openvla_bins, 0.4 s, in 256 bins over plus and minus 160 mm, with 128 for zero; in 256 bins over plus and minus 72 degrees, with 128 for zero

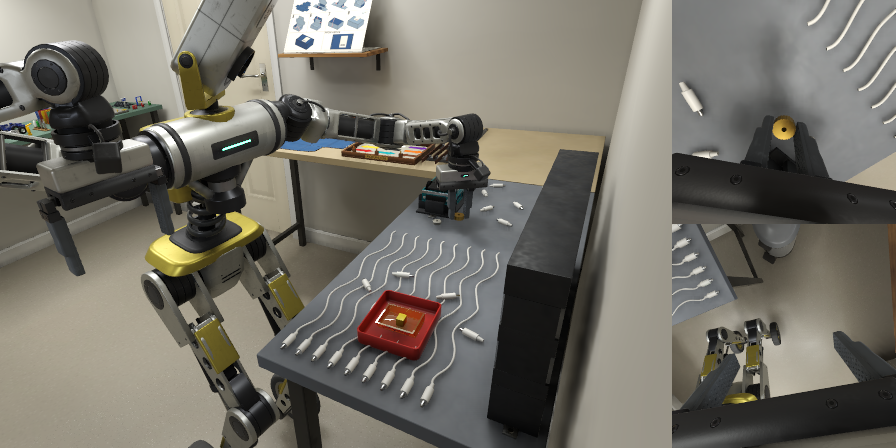R -272 25 553, 7 89 45, -63 38 -68, 110. L 301 -27 1055, 6 89 45, -100 7 1, 25. Base. Camera 510, -7 -89 -45

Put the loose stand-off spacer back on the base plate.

128 128 128 128 128 128 255 131 146 131 128 132 130 45 128 128 128
